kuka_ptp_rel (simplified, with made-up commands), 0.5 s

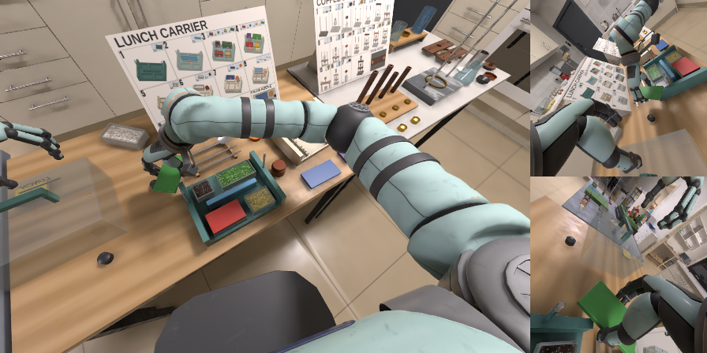R joints 82 27 -64 96 85 -71 31, 477 107 87, 0 0 -100, 31 95 0, 47, tips 12 7 104, 17 66 105, 3 66 105. L joints 88 106 -70 125 127 -55 3, 450 278 213, 0 -1 -100, -67 75 0, 57, tips 13 -4 105, 18 -74 105, 4 -74 105. Torso joints 169. Base. Camera 181 -21 507, 47 -19 -86, -28 -96 7

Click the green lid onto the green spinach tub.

R: PTP_REL {A1 -2.31, A2 7.27, A3 -1.05, A4 11.30, A5 -11.07, A6 -7.40, A7 29.42}
R: GRIP(31.7)
L: PTP_REL {A1 -0.02, A2 0.01, A3 -0.01, A4 -0.03, A5 0.03, A6 0.01, A7 -0.06}
L: GRIP(56.6)
